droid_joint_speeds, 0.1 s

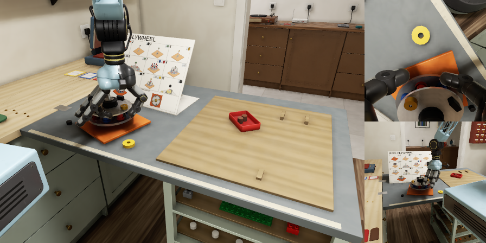R joints 25 38 30 121 -32 31 -100, 603 0 86, -3 3 -100, -60 80 4, 47, tips 0 -37 162, 30 122 159, 0 33 160, -30 125 157. Torso joints 549. Camera -69 -413 474, 84 25 -48, 28 -96 -2

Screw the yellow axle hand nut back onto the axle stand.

[0.05, 0.02, -0.07, 0.09, -0.07, -0.12, -0.02, 0.67, 0.000, -0.008, -0.038, 0.000, 0.011, -0.002, 0.000, 0.041, 0.019, 0.000, 0.010, -0.021, 0.000]
